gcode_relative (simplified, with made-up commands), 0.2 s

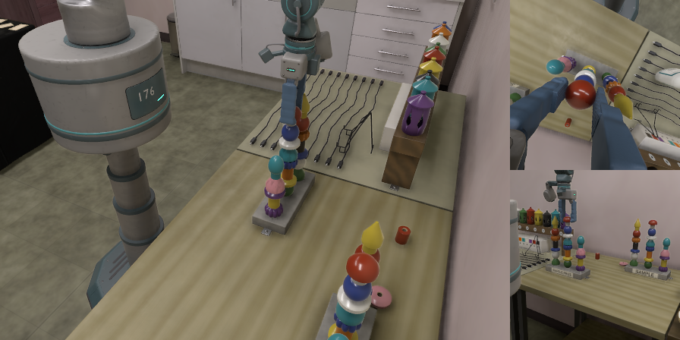R 547 62 276, -1 0 -100, -13 99 0, 44. Base. Camera 830 -688 731, -36 69 -62, 89 46 0

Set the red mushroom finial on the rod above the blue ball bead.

G91 G1 X8.8 Y-1.2 Z-0.1 A0.1 B0.1 C-22.5 S34.6
